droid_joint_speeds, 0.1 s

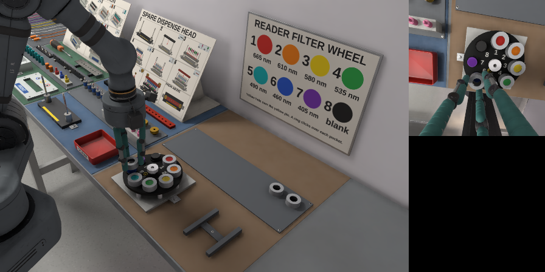R joints -36 74 12 129 -12 45 100, 399 -74 75, 0 0 -100, 50 -87 0, 36. Torso joints 730. Base. Camera -197 -570 705, 73 35 -59, 44 -90 3

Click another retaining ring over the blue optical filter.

[-0.04, 0.05, 0.15, 0.10, 0.08, -0.29, 0.07, 0.78, 0.000, 0.000, 0.000, 0.00]
